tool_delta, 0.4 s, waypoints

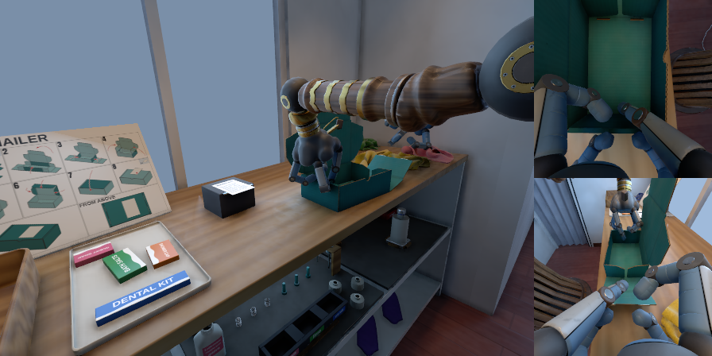R 453 152 869, -75 44 -49, -13 64 76, 15, tips 0 0 179, 34 0 132, 0 35 134, -36 0 137. L 167 248 689, 33 92 21, 93 -28 -24, 14, tips 0 0 179, 34 0 132, 0 -34 132, -34 0 132. Base. Camera 305, -2 30 95, 100 6 0

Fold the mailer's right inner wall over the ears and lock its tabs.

R484508499500501500499t500499500i500500500m500499499r502500495 L500499502500500500499t500500500i500500500m500501500r500499501 B500500500
